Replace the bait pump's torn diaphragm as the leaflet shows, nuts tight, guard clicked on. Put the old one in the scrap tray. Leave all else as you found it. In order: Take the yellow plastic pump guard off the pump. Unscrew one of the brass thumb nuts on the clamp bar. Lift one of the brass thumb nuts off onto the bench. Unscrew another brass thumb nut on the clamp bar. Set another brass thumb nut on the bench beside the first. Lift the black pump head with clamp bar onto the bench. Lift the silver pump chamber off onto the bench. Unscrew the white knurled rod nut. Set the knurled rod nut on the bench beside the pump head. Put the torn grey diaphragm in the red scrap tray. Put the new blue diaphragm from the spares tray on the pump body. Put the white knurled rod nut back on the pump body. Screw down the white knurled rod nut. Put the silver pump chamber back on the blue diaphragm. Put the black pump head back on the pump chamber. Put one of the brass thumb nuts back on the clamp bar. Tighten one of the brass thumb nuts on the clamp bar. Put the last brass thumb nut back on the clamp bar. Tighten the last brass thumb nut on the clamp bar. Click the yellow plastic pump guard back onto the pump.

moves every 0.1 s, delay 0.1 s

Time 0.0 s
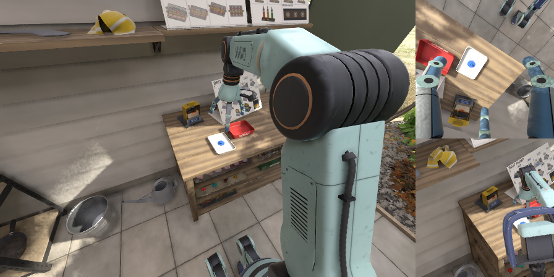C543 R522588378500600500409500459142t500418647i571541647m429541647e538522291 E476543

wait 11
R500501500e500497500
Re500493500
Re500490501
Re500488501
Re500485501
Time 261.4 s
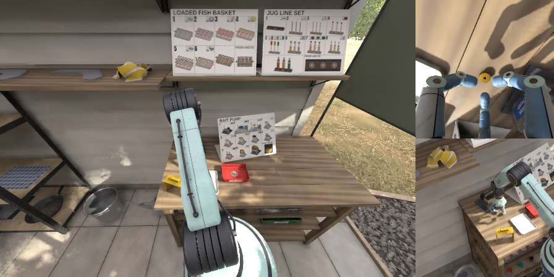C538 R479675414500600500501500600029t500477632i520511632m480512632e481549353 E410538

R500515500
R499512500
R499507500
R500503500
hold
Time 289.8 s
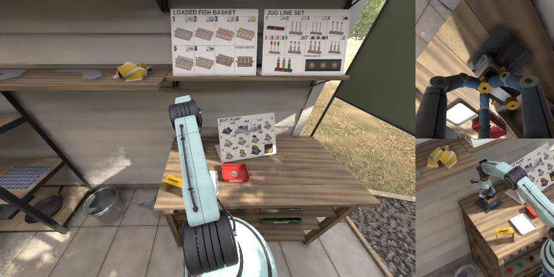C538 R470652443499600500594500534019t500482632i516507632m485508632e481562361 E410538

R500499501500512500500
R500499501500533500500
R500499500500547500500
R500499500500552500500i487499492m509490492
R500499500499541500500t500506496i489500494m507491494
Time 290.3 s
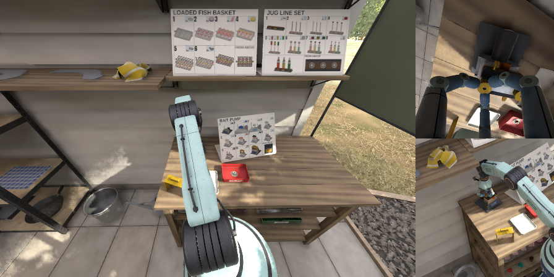C538 R470652443499600500599501484019t500482632i516506632m485509632e481562361 E410538

R500498500499520500500t500505497i490501495m505491495
Rt500506496i489500494m507490493
R500499500t500507496i487500493m508490492
Ri487499493m509490492
Rt500512493i482496488m514487487
Rt500514491i479494485m517486484
Ri479494484
Rm517485483
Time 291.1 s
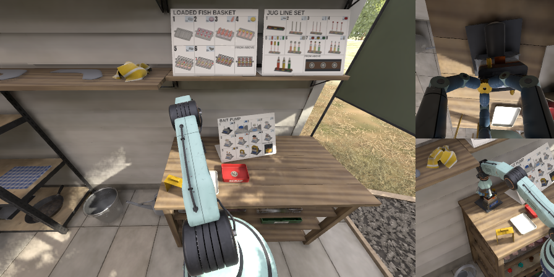C538 R470651443499600500591500458018t500483632i516507632m484509632e481562361 E410538

R500499500500508500500
R500499500500520500500i478494484
R500499500500529499500
R500499500500532499500
R500499500500525500500
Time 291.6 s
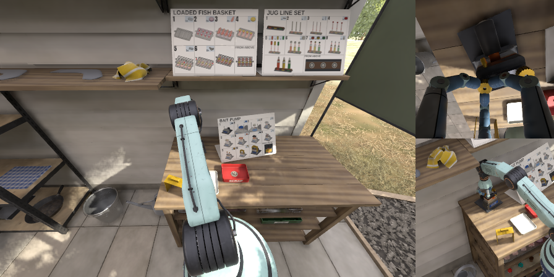C538 R470651443500600500574500432018t500483631i516507632m484509632e481562361 E410538

R500499500500512500500
R500499500500504500500
hold
hold
R500499500500511500500i477496484m517484483
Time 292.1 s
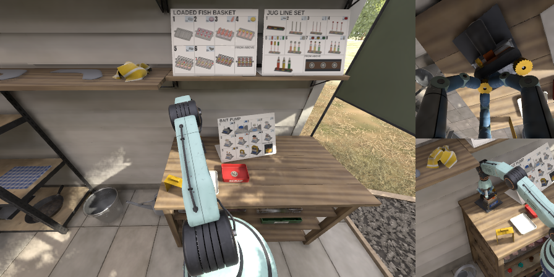C538 R470651443500600500561500421018t500483632i516507632m485509632e481562361 E410538

R500499500500520500500
R500499500500516500500
hold
hold
R500499500500511500500m516482483
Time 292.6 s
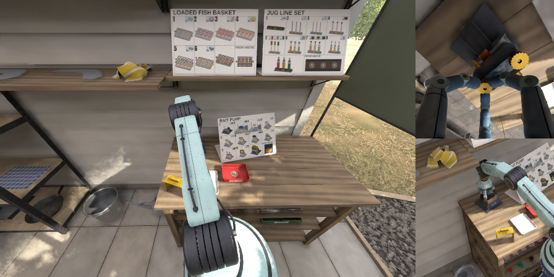C538 R470651443500600500545500411018t500483632i516507632m485510632e481562361 E410538

R500499500500520500500
R500499500500515500500
R500499500500507500500i476498484m516480482
hold
hold
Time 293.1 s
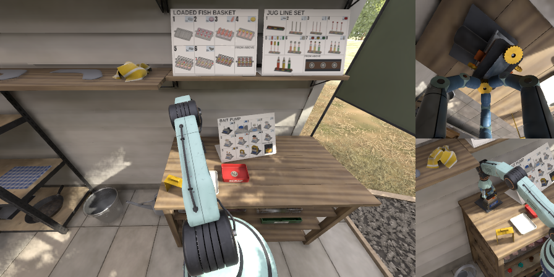C538 R470651443500600500528500404018t500483632i516506632m486511632e481562361 E410538

Rt500510493i482496488m515486486
Rt500504498i493499497m505494497
Rt500499500i501500500m499500500
Rt500497500i503502500m497501500
Rt500496500i503502500m496501500
hold
Rt500498500m498501500
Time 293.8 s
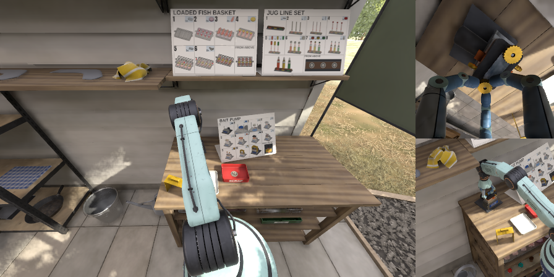C538 R470651443500600500527500404024t500480632i519507632m483512632e481562361 E410538

Ri501502500m499500500
R500501500500497500500t500499500i500503500m499499500
R500501500500479500500m499499500
R500500500500459500500t500499501
R500500500500450500500
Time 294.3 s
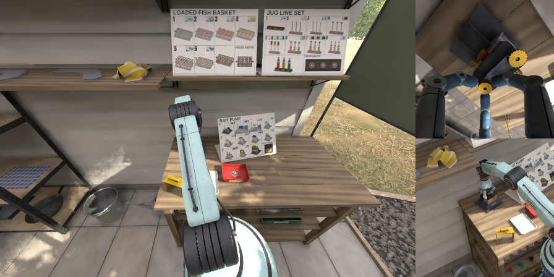C538 R470651443500600500547500412028t500478632i519511632m481512632e481562361 E410538

R500500500500449500500
R500500500500449500500
R500500500500450501500
R500500500500450501500
R500500500500449500500
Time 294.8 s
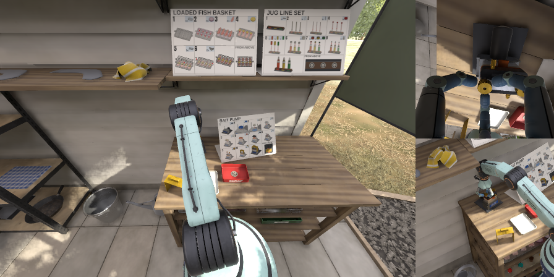C538 R470651443500600500599500488029t500477633i519511632m481512632e481562361 E410538

R500500500500450500500
R500500500500453500500
R500500500500472500500
R500500500500490500500
hold
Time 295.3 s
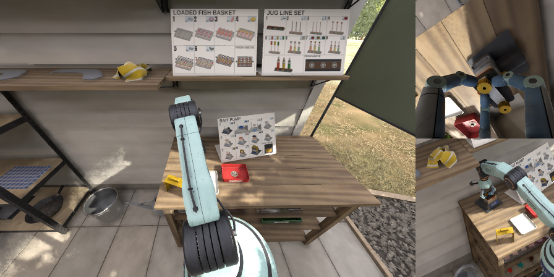C538 R469651443500600500582500557029t500477633i519511632m481512632e481562361 E410538

Rt500505500i496498500m504497500
hold
Rt500505500i496498500
Rt500499500i496498500m500499500
Rt500500499i499500499m501499499
Rt500506495i492495494m509495494
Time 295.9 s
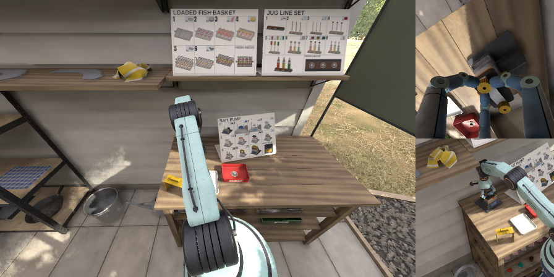C538 R470651443500600500582500558022t500481633i516509633m483510633e481562361 E410538

Rt500512493i486492489m516491489
Rt500512493i486492489
Rt500510494i486493490
hold
hold
Ri486492490
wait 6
R500499500500502500500
R500499500500513500500
R500499500500525500500
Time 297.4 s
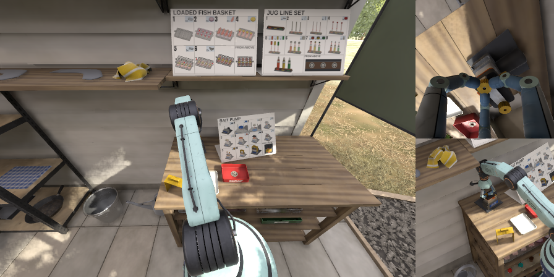C538 R470651443500600500584500555018t500482632i515508632m485509632e481562361 E410538

R500499500500531500500t500511493i484493489m514490489
R500499500500530500500t500512492i481493487m515487487
R500499500500518500500t500514491i479493485m516485485
R500499500500506500500t500515490i477495483m516483483
Rm515482483
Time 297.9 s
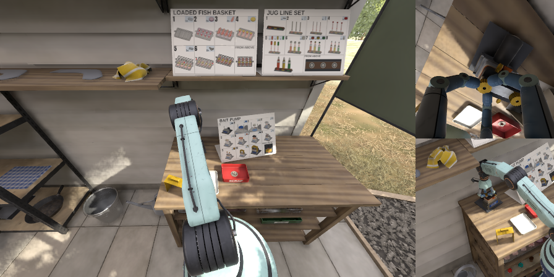C538 R470651443500600500599500515019t500482632i517504632m488513632e481562361 E410538

Ri476496483m515481483
R500499500500503500500
R500500500500512500500
R500500500500519500500i475497483m514480483
R500499500500514500500
Rt500514490i475499483m514478483
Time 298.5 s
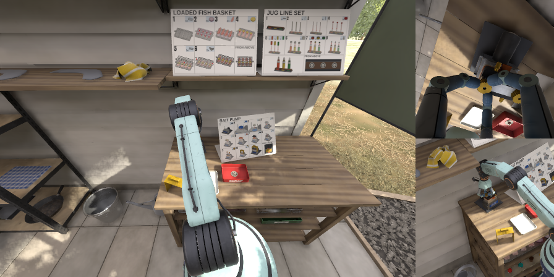C538 R470651443500600500600500500019t500483632i518503632m488513632e481562361 E410538

R500500500500502500500
Ri475501483m514477482
hold
Ri474502483m513476482
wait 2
Ri474504483m513474481
R500501499
hold
Ri474505483m512473481
hold
Rt500508496i485500492m509486491
Rt500501500i500499500m501500500
Rt500498500i502501500m499501500
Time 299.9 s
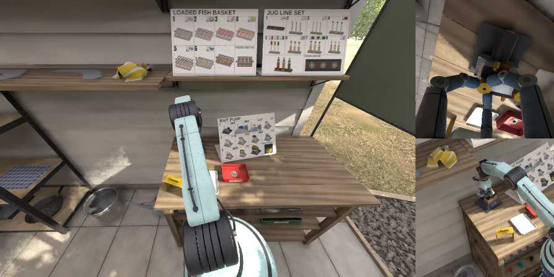C538 R470651443500600500600500496019t500482632i517503632m487513632e481562361 E410538

Rt500496500i504502500m496502500
Rt500496500i503503500
R500500500t500497500m497501500
Ri501504500m497499500
Ri500505500m497498500
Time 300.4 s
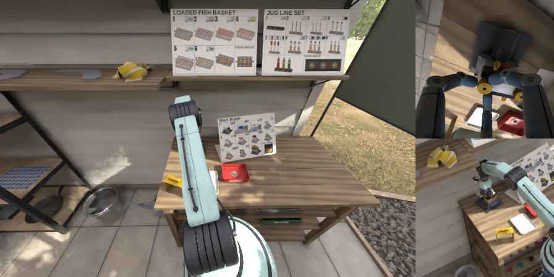C538 R470652443500600500600500495027t500478632i521505632m484515632e481562361 E410538

R500494500t500498500i501505500m496498500
R500484500i501504500
R500480497500498500500m498499500
R499484492500494500500
R497491481500486500500
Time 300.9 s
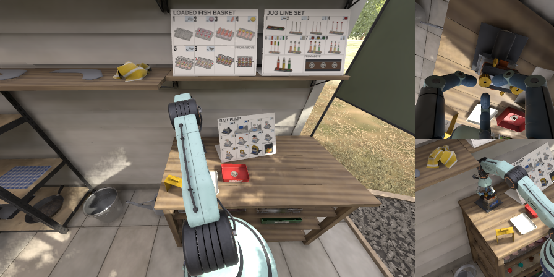C538 R469646443500600500600500496032t500476632i521511632m480513632e481559359 E410538

R495497468500475500500
R494501457500466500500
R493502451500461500500
R493502448500458500500
R492502448499458500500
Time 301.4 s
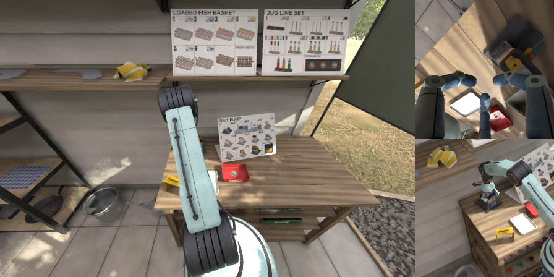C538 R467645425500600501590500544032t500476632i522511632m479512632e478543346 E410538

R492502447499458500500
R492502448499458500500
R493503447499458500500
R493503448499459500500
R492502449500459500500
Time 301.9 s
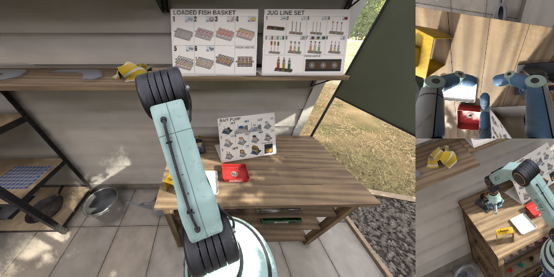C538 R463646396499600501531499595032t500476632i522511632m479512632e476529328 E410538

R492502448500458500500
R493502450499459499500
R493502452499461499500
R494502460499467500500
R496502471499477500500
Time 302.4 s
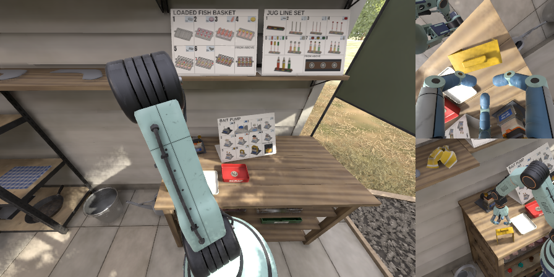C538 R459647368500600501455499589032t500476632i522511632m479512632e476521310 E410538

R498501483499486500500
hold
R500500499
hold
R500500500500500500500
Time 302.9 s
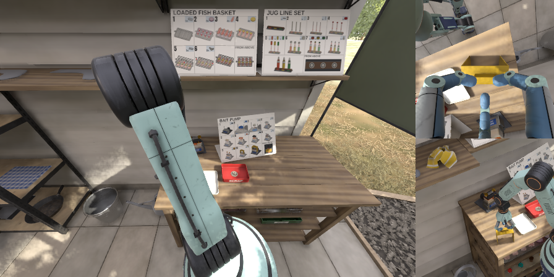C538 R458647360500600500436500577032t500476632i522511632m479512632e476519305 E410538

R499504501
R499512501
R499517501
R500517500
R500515500t500505500i496499500m504497500
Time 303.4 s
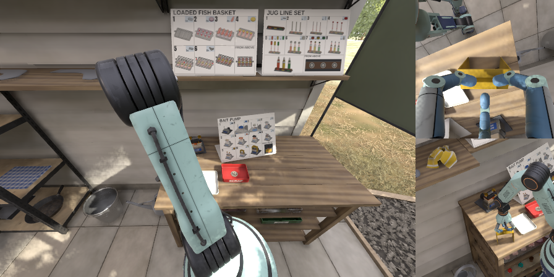C538 R457653360500600500436500577032t500476632i522511632m479512632e474520308 E410538

R500514500
R500511499t500505500i491496500m506496500
R499506498t500503500i496498500
R499503497i496498501m504498501
Rt500503501i496498501m499501501
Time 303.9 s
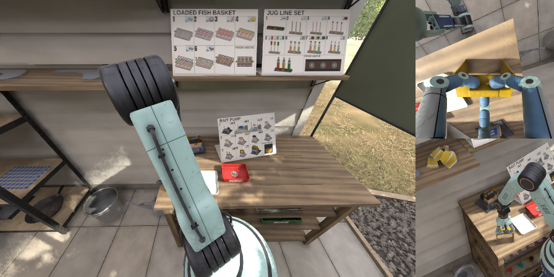C538 R457657360500600501436499577020t500481632i515509632m484509632e472523312 E410538

Rt500498501
Rt500499500i500499500m501500500
Rt500500499i498499498m504498498
R501503499t500503498i496497497m507497497
Rt500505498i494496496m509496496
hold
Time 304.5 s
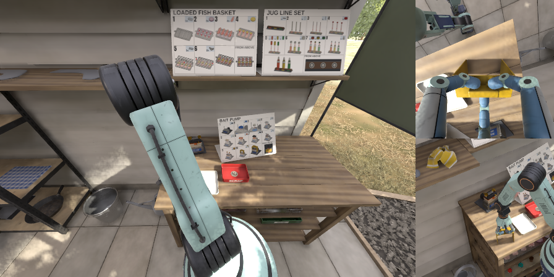C538 R457658360500600501436499577017t500483631i513507631m484509631e472523312 E410538

Rt500503499
Ri496500498
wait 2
R500491499
R501481501499499500500
R504480509500497500500
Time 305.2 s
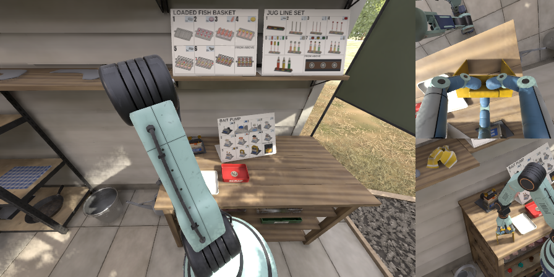C538 R457656359500600501436500577015t500484631i512505630m484509631e473522311 E410538

R508486520500495500500
R513490534500492500500
R517490544500489500500
R520490549500488500500i495501498m506494496
R520490551500487500500
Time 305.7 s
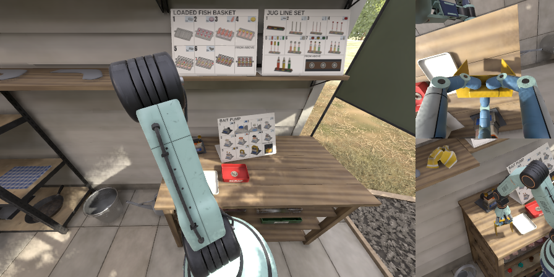C538 R463648373500600500427500568015t500484631i512504631m485509631e476522314 E410538

R520490551500487500500i495502498
R520490551501487499500t500503498
R521489551501487499500
R521490551501487500500i496500497m507496496
R520491550501488500500
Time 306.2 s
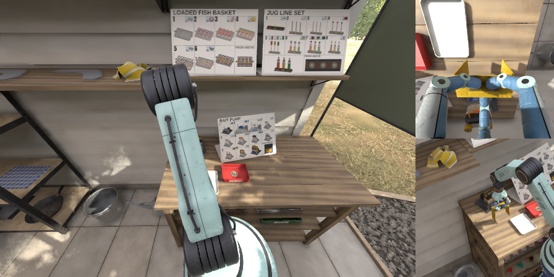C538 R475642403500600499411500546015t500484631i512505631m484509632e482531334 E410538

R518492548501488500500
R513496538501491500500
R507500529501495500500
R500501529
R495500531
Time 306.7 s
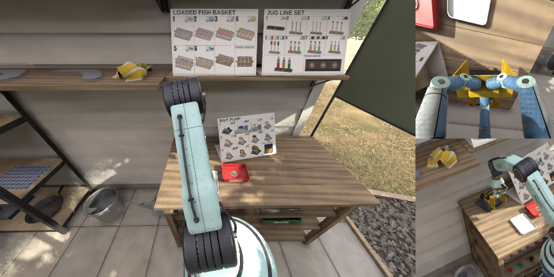C538 R482640423500600500405500532015t500484631i512504630m484509631e485539345 E410538

R493500533
R493500533
R494501527
R495500521
R497500512
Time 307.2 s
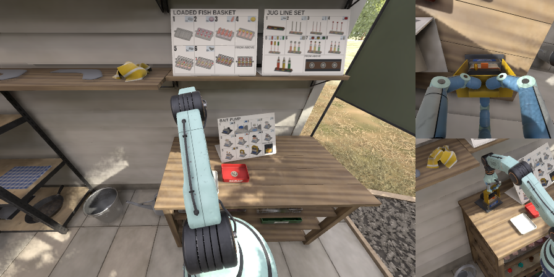C538 R479640440500600500405500532015t500484631i512504630m484509631e485553356 E410538

hold
hold
hold
R501506497507501500500
R502511493512502500500
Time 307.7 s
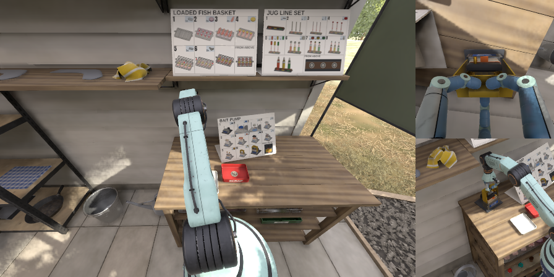C538 R478640443500600500405500532015t500484631i512504630m484509631e485556359 E410538

R501510492509502500500i495501498
R501509495505501500500
R501507496
R501502496500500500500
R500500499496500500500
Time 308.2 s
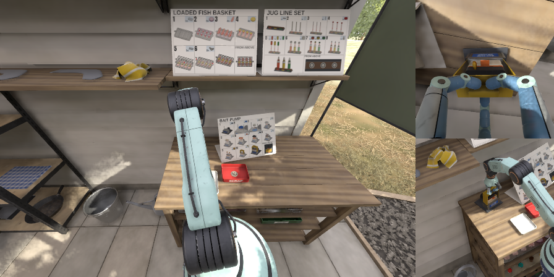C538 R479645441500599513406495533015t500484631i512504630m484509631e484548352 E410538

R499499505492500499500
R499501509491500498500
R499502508491500498500t500501499i496502499m505496498
R499502505i497503499m504496498
R499502503498500499500
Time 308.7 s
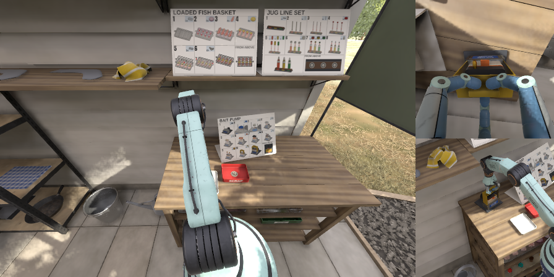C538 R478646442502600501406501534015t500484631i512504631m484509631e485557359 E410538

R500503501
R500503501i497502499m505496497
R500503501
Ri496501498m506496497
Rt500502499m506495497
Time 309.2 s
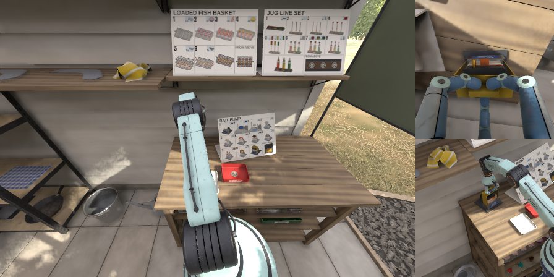C538 R478647444503600499406503534015t500484631i512505631m484509632e484560361 E410538

Ri495501498m507495496
R501501500
R501499500
R501497500
R501496500
Ri495500497
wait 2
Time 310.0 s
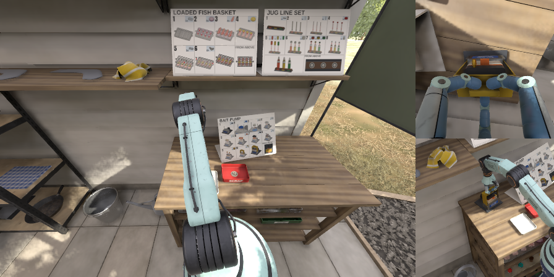C538 R478646444503600499406503534015t500485631i512505631m484509632e484559360 E410538

R500499500
R500500500t500501499i496500498m506495496
Ri499500500m502498499
Rt500499500i501501500m499501500
Rt500497500i503502500m497502500
Rt500494500i505503500m496503500
Rt500486501i513509501m489506500
Rt500489501i511508501m493503500
Rt500493501m496502500
R500499500
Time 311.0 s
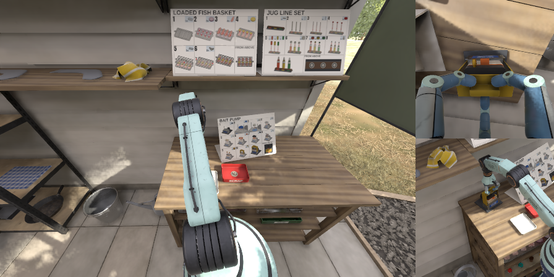C538 R478646444503600499406503534037t500473632i522512632m475514633e484559360 E410538

R500492500
R500485500
R500483500
R500484498
R500490490
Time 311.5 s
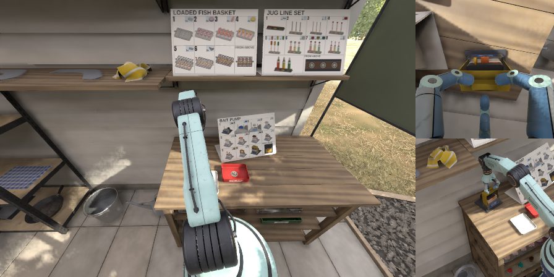C538 R478641444503600500406503534042t500471632i525514632m475515633e485558360 E410538

R501497479499500501500
R500499467500500501500
R501499457501500501500t500497501i505503503m495503502
R500497451t500493508i514509514m485509514
R500494449500500502500t500475514i524515514m475514514
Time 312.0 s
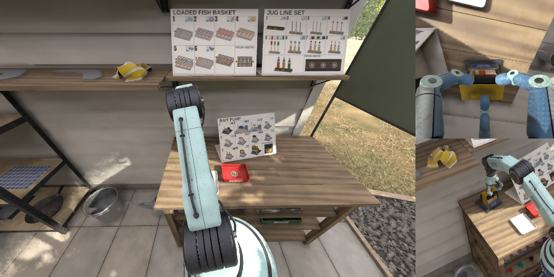C538 R478639430501600500406501534043t500470633i526514633m474515633e484544349 E410538

R501491450t500467511i527516509m473515509
R501489451t500462506i533519503m468518502
R500487453t500470501
R500488458t500481499
R501490468t500492499
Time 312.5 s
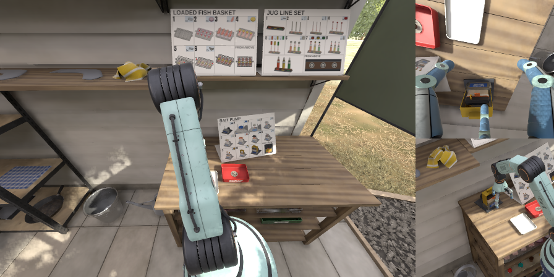C538 R479634404499600501406499534136t500426648i567539647m433538647e483527327 E410538

R500494480m499501500
R500497491
hold
R500500500
hold
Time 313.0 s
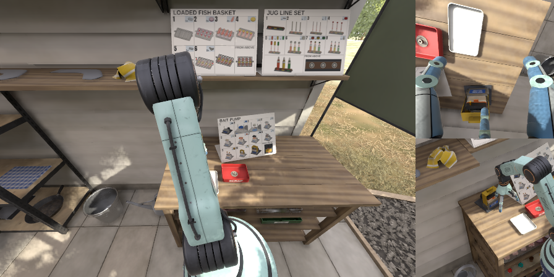C538 R479630394499600501406499534142t500418646i571541647m429541647e484522319 E410538

hold
hold
hold
hold
hold
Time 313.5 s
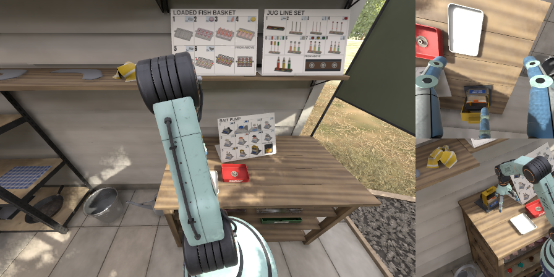C538 R479630394500600500406499534142t500418646i571541647m429541647e483522319 E410538

hold
hold
hold
hold
hold
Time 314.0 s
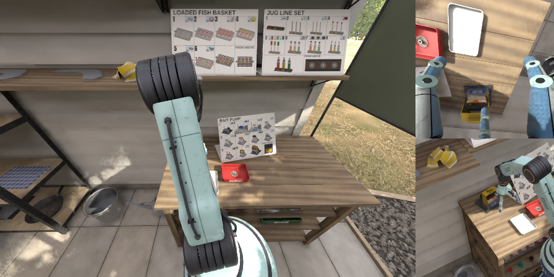C538 R479630394500600500406499534142t500418646i571541647m429541647e483522319 E410538

done
